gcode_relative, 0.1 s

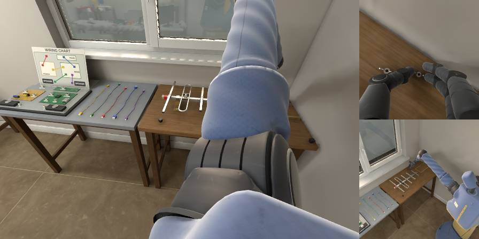R 160 -1230 28, 31 -48 -82, -67 -72 17, 21, tips 0 -22 175, 15 17 176, -15 25 178. Base. Head -63 40. Camera 90 -87 653, 35 -68 -65, -89 -45 0

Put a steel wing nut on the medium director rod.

G91 G1 X0.0 Y0.0 Z0.0 A0.0 B0.0 C0.0 S8.2
M100 (thumb) 0.0 -1.0 0.5
